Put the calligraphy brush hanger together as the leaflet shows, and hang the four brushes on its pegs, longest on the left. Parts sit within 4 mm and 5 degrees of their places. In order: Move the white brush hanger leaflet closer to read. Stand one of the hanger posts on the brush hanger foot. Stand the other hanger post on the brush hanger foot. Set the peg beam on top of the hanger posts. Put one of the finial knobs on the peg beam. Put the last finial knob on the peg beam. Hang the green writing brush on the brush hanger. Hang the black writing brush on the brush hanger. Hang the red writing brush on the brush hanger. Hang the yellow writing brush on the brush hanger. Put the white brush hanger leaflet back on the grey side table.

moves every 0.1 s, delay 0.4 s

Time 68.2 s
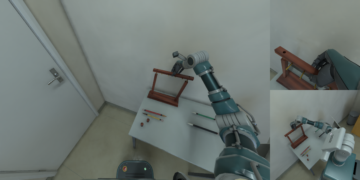C549 R567608384475596510528497596017t515527624i521560626m504559625r487557621l472555609e597594282

R498507499
R499503499
hold
hold
hold
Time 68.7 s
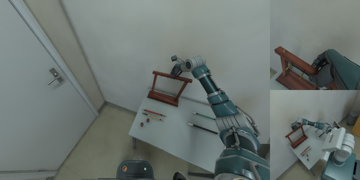C549 R567614384475596510528497596017t515527624i521560626m504559625r487557621l472555609e597596280

Rt499507498i500496499m500498499r500499500
Rt499500500i500499500m500499500r500500501
Rt500499500i500501500m500501500r500501500l500501500
Rt500499500i500502500m500502500r500502500l500502500
Rt500499500i500503500m500503500r500503499l500503500
Rt500498500i500503500m500504500r500504500l500504500
Rt500493500i500510500m500511500r500513500l499511500
Rt500495500r500511500l499515500
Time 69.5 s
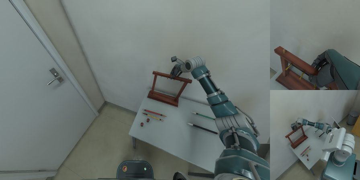C549 R567614385475596510528497596020t514525625i521560626m504559625r487557622l471555609e597596280

Rt501498500r500509500l501513500
Rt501502500l501508500
Rl501503500
Rt500502500
hold
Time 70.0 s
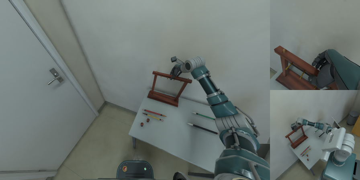C549 R567615385475596510528497596036t514519625i521570626m503570625r487570621l471569610e597596280

hold
R499491499
R498483499
R497476496501501500500
R494475492
R489479484501503499500
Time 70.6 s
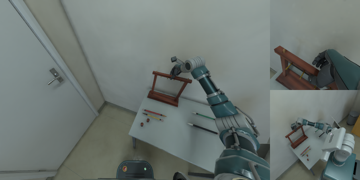C549 R567614385475596510528497596035t515522625i521572626m503571625r487572621l472574610e597596280

R484487475501504498500
R477500466500505497500
R473510461500505498500
R471521460501505498500
R472528461501505498500
